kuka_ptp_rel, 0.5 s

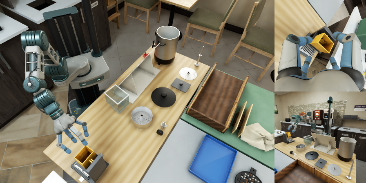R joints 56 -37 12 116 -28 15 58, 642 -143 1000, 63 26 -73, 47 -88 9, 90, tips 0 -46 157, 65 0 160, 0 63 158, -61 0 161. Torso joints 571. Base. Camera 1098 -48 1862, -56 28 -78, 43 90 1

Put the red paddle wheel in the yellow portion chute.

PTP_REL {A1 -1.74, A2 -12.77, A3 -14.51, A4 10.21, A5 6.38, A6 5.32, A7 0.25}
GRIP(46.3)
SET_thumb({thumb_x 0.0, thumb_y 17.8, thumb_z 0.1})
SET_index({index_x 23.0, index_y 0.0, index_z -10.5})
SET_middle({middle_x 0.0, middle_y -17.1, middle_z 0.1})
SET_ring({ring_x -24.5, ring_y 0.0, ring_z -11.0})
